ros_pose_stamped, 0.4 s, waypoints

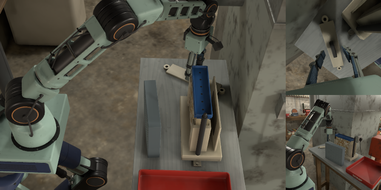R 542 314 53, -1 1 -100, -50 -87 0, 70. Base. Camera 400 -698 1032, -3 67 -74, 100 4 0
pose: {position: {x: 0.5417, y: 0.3144, z: 0.0533}, orientation: {x: -0.966, y: 0.259, z: 0.004, w: 0.003}}
gripper: {position: 0.0696}
base: {forward: 0.0000, left: 0.0000, turn_left: 0.000}

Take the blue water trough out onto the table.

pose: {position: {x: 0.5415, y: 0.3090, z: 0.2109}, orientation: {x: -0.963, y: 0.268, z: 0.003, w: 0.005}}
base: {forward: -0.0002, left: -0.0001, turn_left: 0.000}
